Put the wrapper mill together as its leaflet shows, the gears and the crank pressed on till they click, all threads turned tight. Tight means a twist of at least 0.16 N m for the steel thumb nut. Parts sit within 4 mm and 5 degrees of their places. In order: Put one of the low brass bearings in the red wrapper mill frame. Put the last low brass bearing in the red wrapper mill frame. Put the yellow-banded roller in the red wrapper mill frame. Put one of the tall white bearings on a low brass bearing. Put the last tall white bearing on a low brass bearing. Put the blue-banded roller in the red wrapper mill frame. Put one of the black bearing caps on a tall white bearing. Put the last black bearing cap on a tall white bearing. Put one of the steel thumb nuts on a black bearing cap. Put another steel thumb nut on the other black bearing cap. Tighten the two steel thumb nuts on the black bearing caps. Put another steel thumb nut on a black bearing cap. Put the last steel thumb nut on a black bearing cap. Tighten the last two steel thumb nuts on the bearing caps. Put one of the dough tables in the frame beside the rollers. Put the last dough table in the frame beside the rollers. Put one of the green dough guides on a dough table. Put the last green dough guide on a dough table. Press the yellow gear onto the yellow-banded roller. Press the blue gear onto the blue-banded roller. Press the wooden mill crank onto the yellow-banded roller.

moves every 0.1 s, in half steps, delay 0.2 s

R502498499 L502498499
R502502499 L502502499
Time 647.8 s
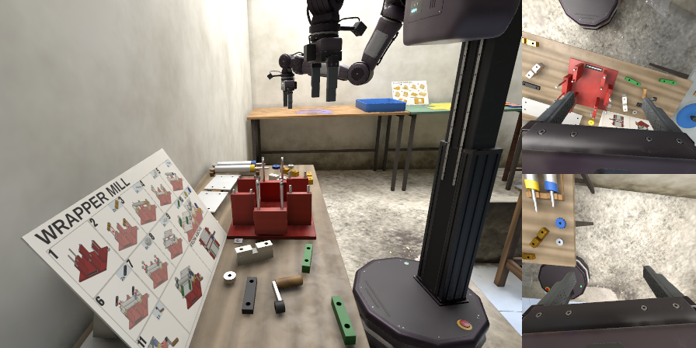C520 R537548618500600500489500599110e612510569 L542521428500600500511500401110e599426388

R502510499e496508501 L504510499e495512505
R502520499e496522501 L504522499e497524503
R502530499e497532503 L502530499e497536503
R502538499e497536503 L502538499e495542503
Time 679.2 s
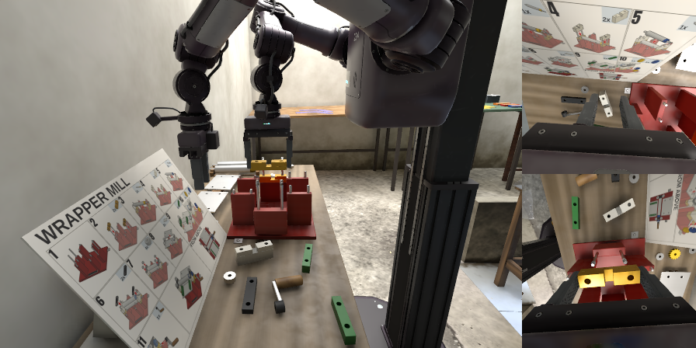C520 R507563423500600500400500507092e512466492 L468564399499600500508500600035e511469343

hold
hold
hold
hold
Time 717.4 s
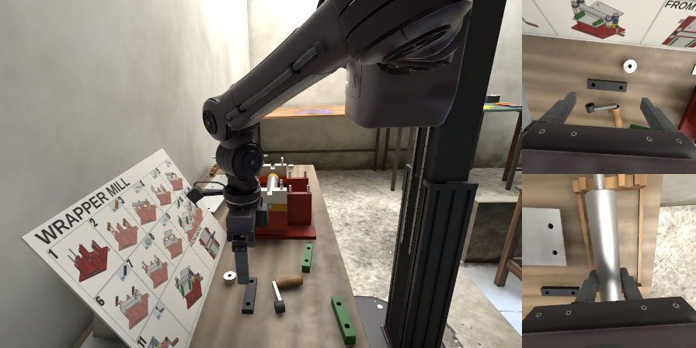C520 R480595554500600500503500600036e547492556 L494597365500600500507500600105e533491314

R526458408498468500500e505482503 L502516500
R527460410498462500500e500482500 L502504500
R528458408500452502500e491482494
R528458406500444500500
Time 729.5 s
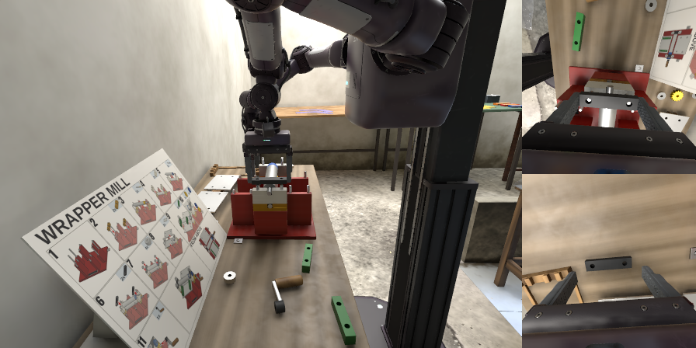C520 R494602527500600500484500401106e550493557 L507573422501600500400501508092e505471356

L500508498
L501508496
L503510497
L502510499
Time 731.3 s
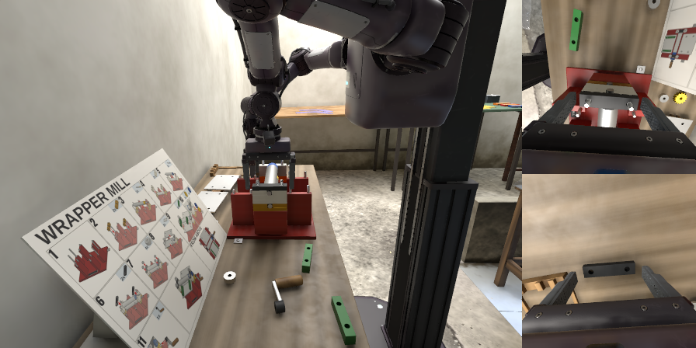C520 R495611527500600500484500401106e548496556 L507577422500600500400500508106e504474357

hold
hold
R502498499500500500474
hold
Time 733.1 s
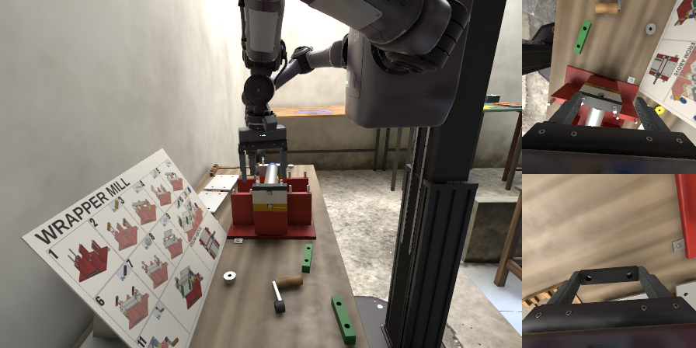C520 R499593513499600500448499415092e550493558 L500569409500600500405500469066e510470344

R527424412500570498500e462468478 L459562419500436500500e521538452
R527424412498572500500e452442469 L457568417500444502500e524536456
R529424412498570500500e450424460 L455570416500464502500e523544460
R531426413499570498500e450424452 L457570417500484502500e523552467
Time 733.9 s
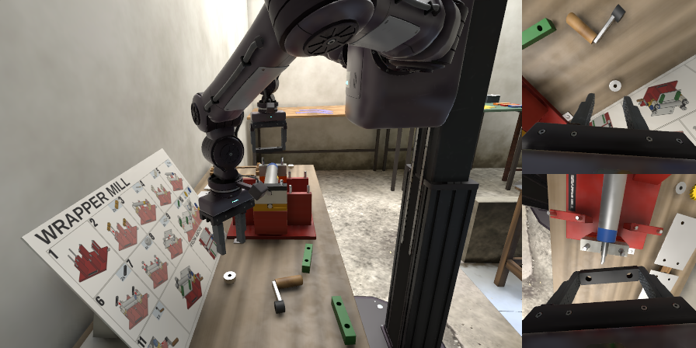C520 R510565479500600501400500494092e534471543 L483596377500600500430500428046e520489325

R508512484498516500500e484500483 L501520502
R503524497 L503504503500500500500
R502516500
R502504500 L502498500
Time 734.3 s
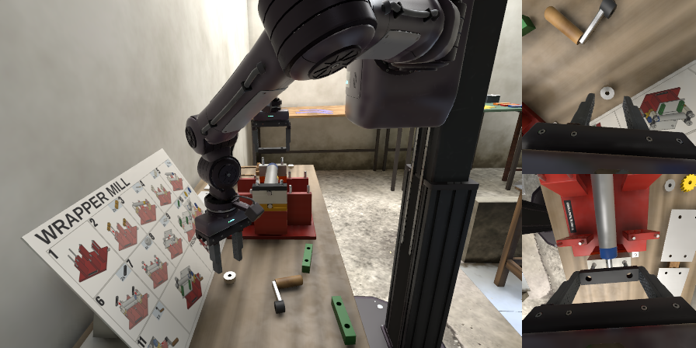C520 R511568474501600500400501508092e531470539 L482602376500600500430500428046e519492326

hold
hold
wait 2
R501500502 L501498504
hold
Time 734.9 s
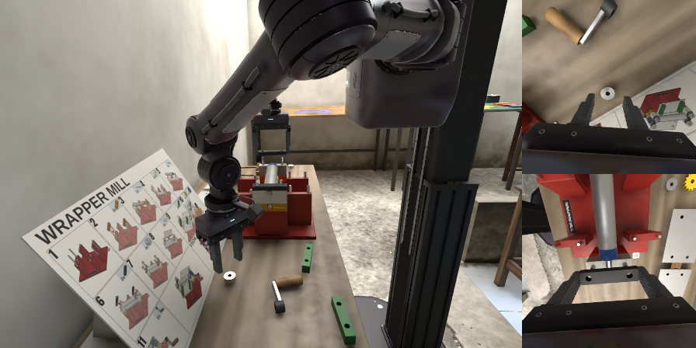C520 R511568474500600500400500508092e531470539 L482602376500600500430500428046e519492326

hold
hold
R502500500
R502506500
R502508500
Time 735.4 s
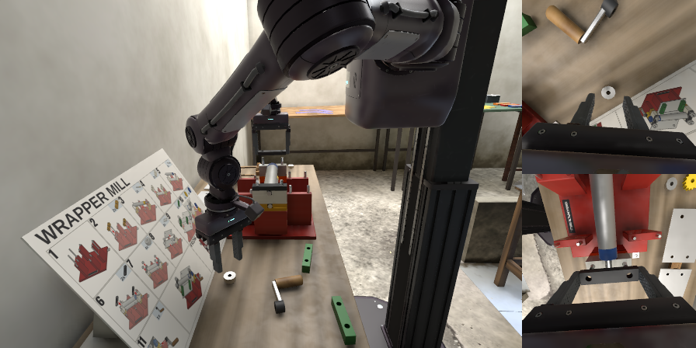C520 R511568474500600500400500508092e531470539 L482602377500600500430500428046e519492326

R502508500 L502498500
R502508500
R504510501
R504510501
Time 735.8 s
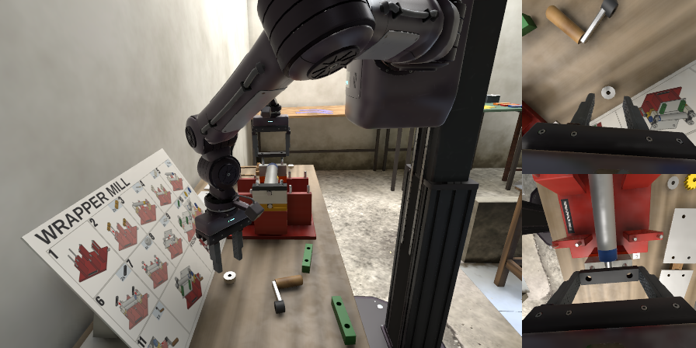C520 R511571474500600500400500508092e530471539 L482602377500600500430500428046e519492326

R502508500500500502500
R502508500
R502508500
R502510500
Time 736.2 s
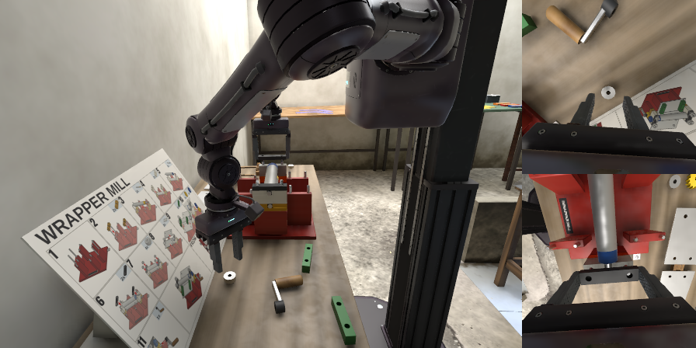C520 R511573475500600500400500508092e529473539 L482602377500600500430500428046e519492326

R502510500
R502508500
R502508500
R502508500
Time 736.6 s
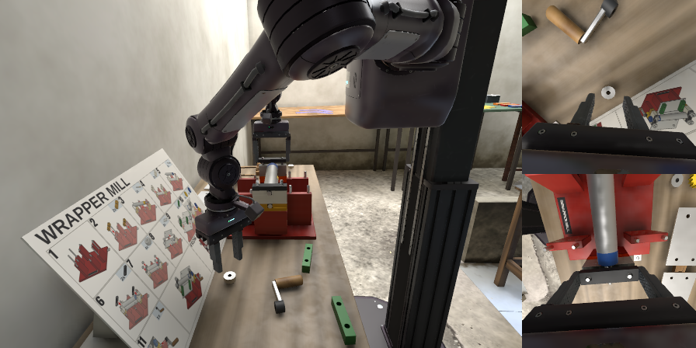C520 R511575474500600500400500508092e529474539 L482602377500600500430500428046e519492326

R502508500
R502506500502500500514
hold
R502500500500500500500
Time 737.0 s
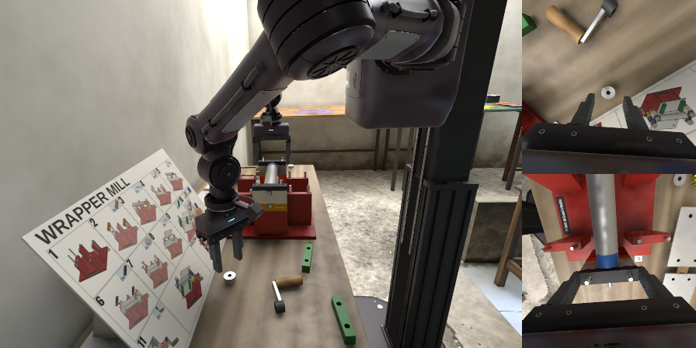C520 R511577474500600501400500508092e528475538 L482602377500600500430500428046e519492326

hold
hold
hold
hold
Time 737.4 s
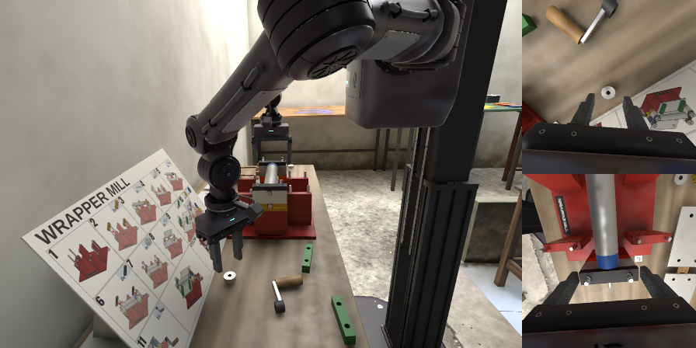C520 R511577474500600501400500508106e528475538 L482602377500600500430500428046e519492326

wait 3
L501512502
L501528502
L503538503
L501540502
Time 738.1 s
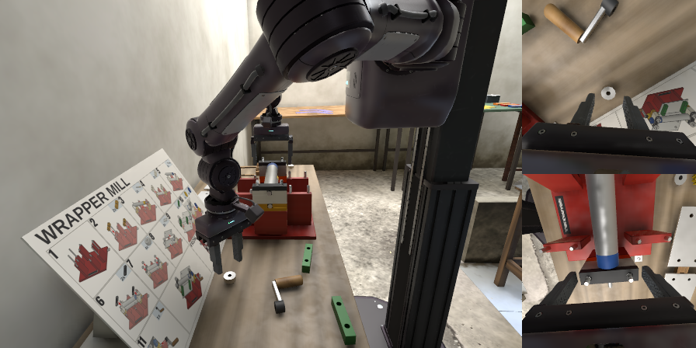C520 R511577474500600501400500508106e528475538 L482605377500600500430500428046e518494327

L502532500
L502520500
L502510500
L502502500
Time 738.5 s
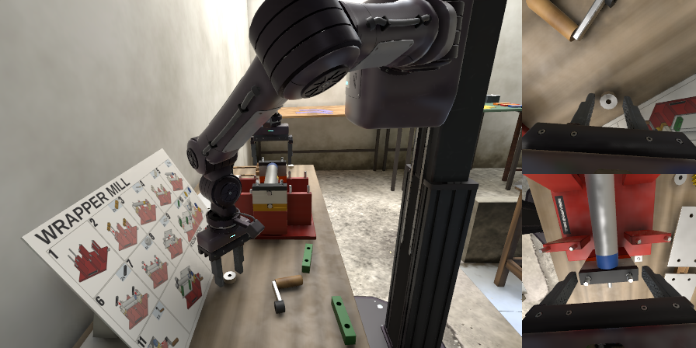C520 R511577474500600501400500508106e528475538 L482612377500600500430500428046e517498329

hold
L502498500500500502467
hold
hold
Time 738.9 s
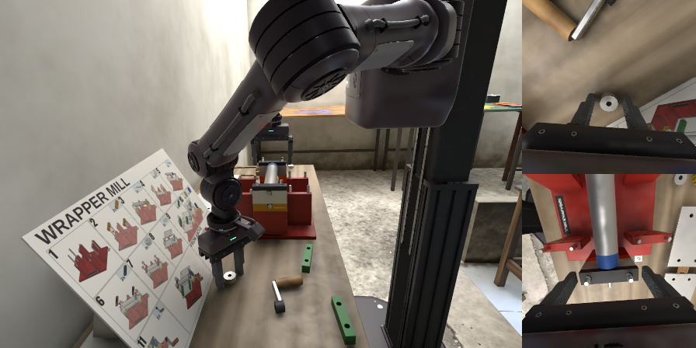C520 R511577474500600501400500508106e528475538 L482613377499600500430499429046e517498329

hold
hold
hold
hold
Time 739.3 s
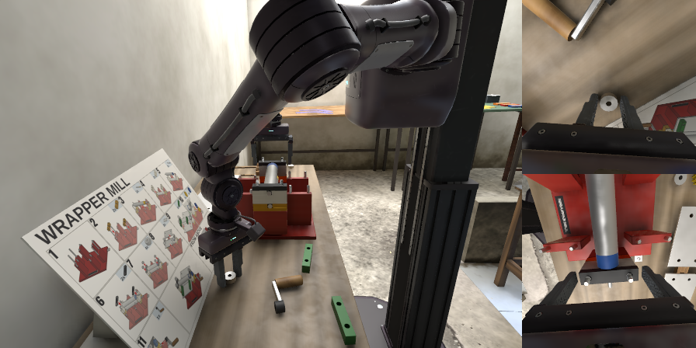C520 R511577474500600501400500508106e528475538 L482613377499600500430499428026e517498329

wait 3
R502478500 L502476500
R500456500 L505454505
R491442496500504502500 L512436526500498500500
R474440489497510503460e509468496 L519428546500494498500e489470512
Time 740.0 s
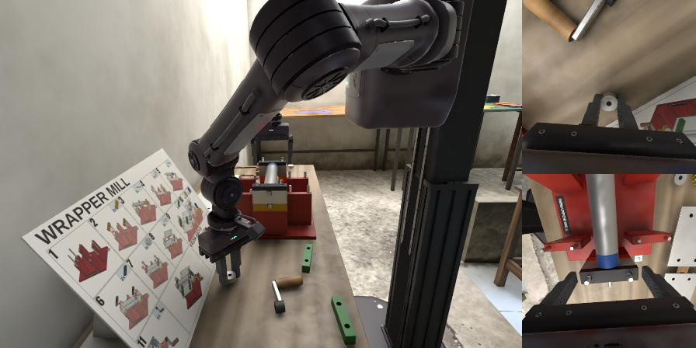C520 R511572474500600501400500508106e529473539 L482608377499600500430499428025e518496327

R446454476494520507460 L523420564499492498500e479464524
R418472465492530508460 L528416575498490500500
R402482456489536510500 L531416582500490500500
R395482452487538511460 L531416582500490498500e473462541
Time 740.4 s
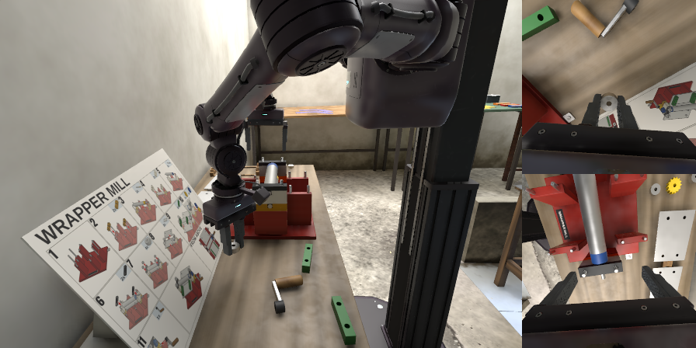C520 R499562469495600497403496523099e528468536 L487591391499600500435499424025e515489331

R393480452487538511460e469506459 L531414580500490498500e472440555
R393480452485538511468e466504454 L533416579500490500500e475424564
R393480452485538511500e467508452 L531428578500490500500e479434567
R393482452485540511500e468514448 L529446573500490498500e485444566
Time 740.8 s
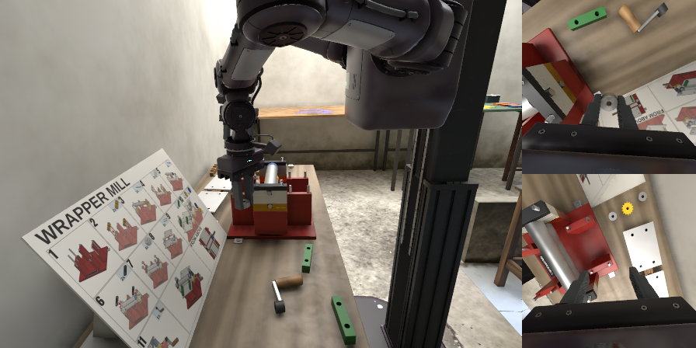C520 R474558458486599490414493550060e521469527 L494572408500600500441500420025e509476342

R393482452483538510500e470518447 L524466560500492498500e487462557
R396484455483536508500e471522445 L518486542
R415494462486530507500e476522450 L511508523500498500500
R436510469488522505500e481524460 L504522507
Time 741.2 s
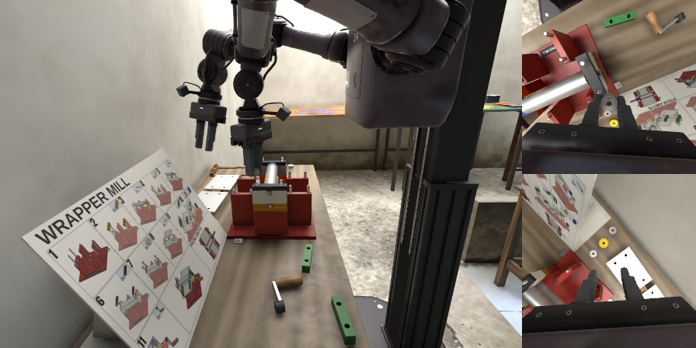C520 R453555449478596484430496571038e514473515 L498564421500600499445500416025e507468354

R461540482493514504500e484536473 L504518501502500500500
R483570494497506503500e487544484
R498592500e488554489
R501600502500500502500e490556489
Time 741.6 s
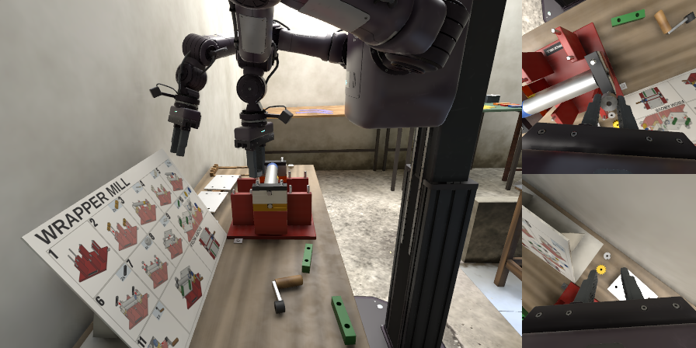C520 R441561443473594481441500581038e511479508 L499568423500600500446500416025e506470355

R503604503e491558485
R504602499e491560479
R500596498e496556474
R499582498
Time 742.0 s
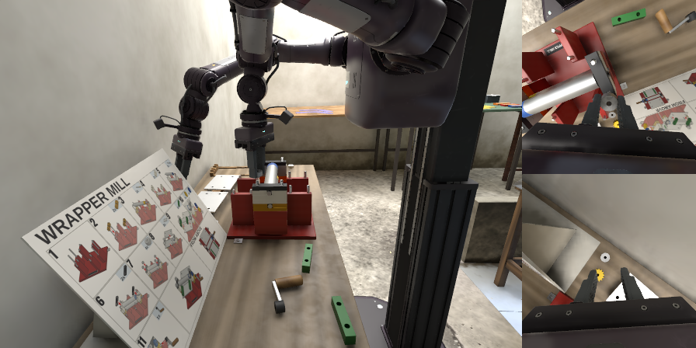C520 R440584443472594480441500581038e509492506 L499568423500600500446500416025e505470355

R495560495
R493540494 L502498500
R497518497
hold
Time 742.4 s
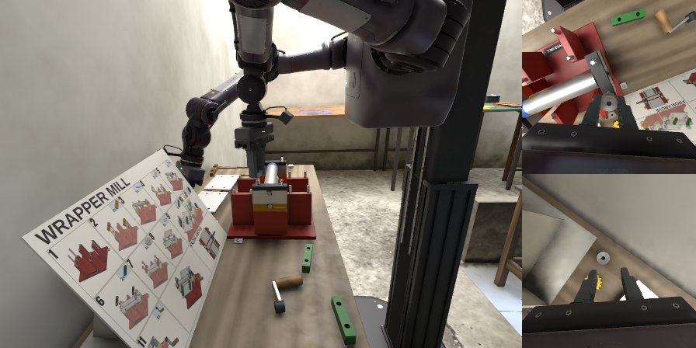C520 R439600442472594480441500581038e509501500 L499568423500600500446500416025e506470355

hold
hold
hold
L502502500
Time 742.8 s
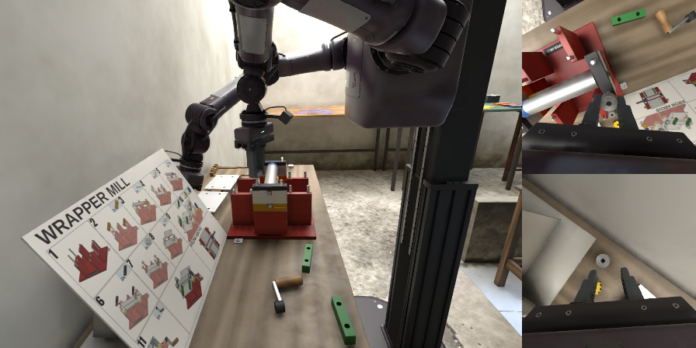C520 R439602442472594480441500581038e509501500 L499568423500600500446500416025e505470355

L502506500
L504508501
L504508501
L502508500
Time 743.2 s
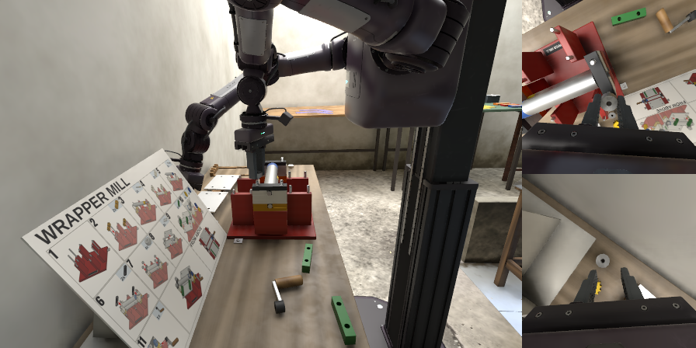C520 R439602442472594480441500581038e509501500 L499569423500600500446500416025e505470355

L502508500
L502510500
L502510500
L502506500500500500514
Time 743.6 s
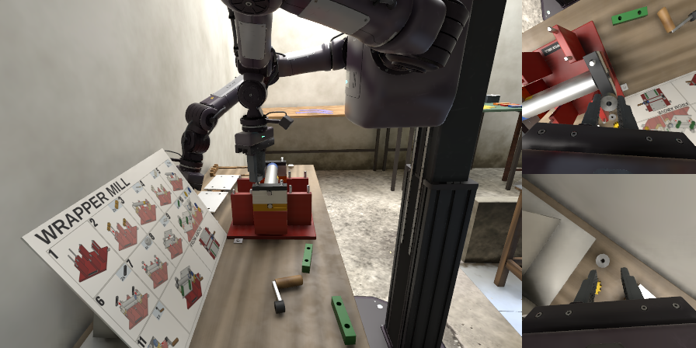C520 R439602442472594480441500581038e509501500 L499571423500600500446500416025e505472356

hold
hold
hold
hold
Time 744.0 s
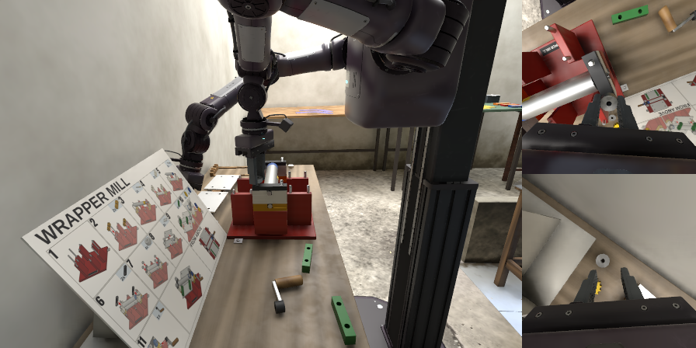C520 R439602442472594480441500581038e509501500 L499572423500600500446500416034e504472356

hold
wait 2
R502506492
R500512485
R498514483498502500500 L502500500
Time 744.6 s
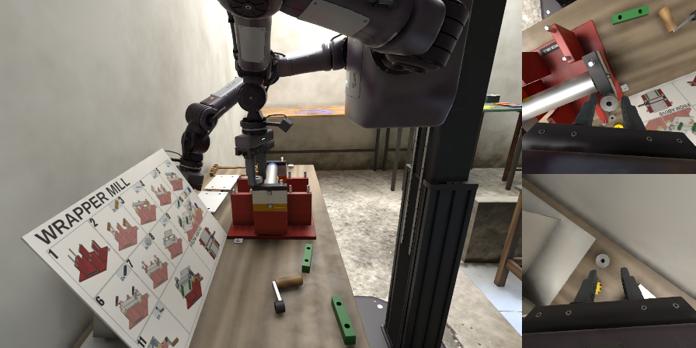C520 R439602442472594480442500581038e509502499 L499572423500600500446500416039e504472356

R498514485
R499518489
R498518491
R498518493
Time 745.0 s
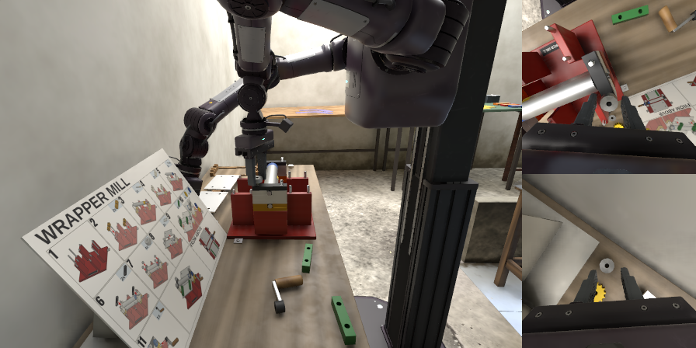C520 R437606438472594480442501582038e509505494 L499572423500600500446500416039e504472356

R497520495
R495518497
R499516498
R500508500
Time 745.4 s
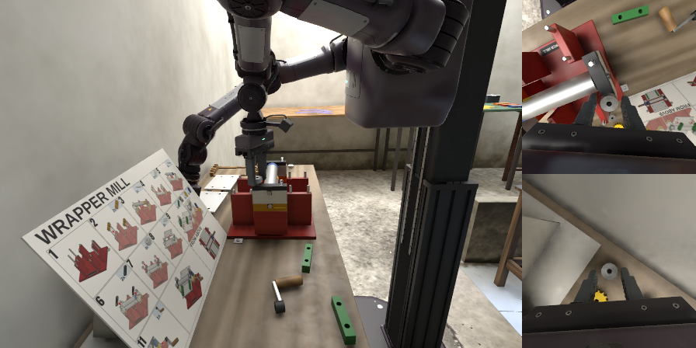C520 R436611437472594480442501582038e509509489 L499572423500600500446500416039e504472356

hold
hold
R504498501500500500475
hold
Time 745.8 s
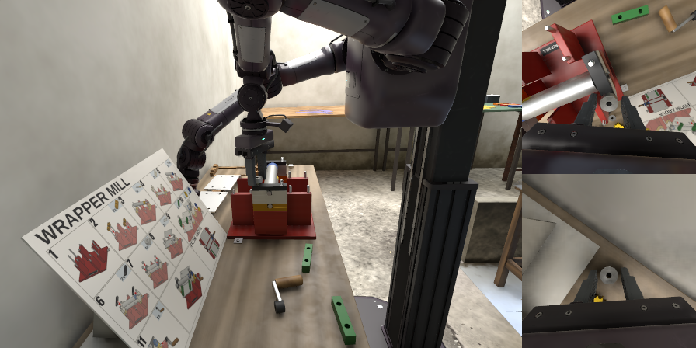C520 R436612436472594480442501582038e510510488 L499572423500600500446500416039e504472356

hold
hold
hold
hold
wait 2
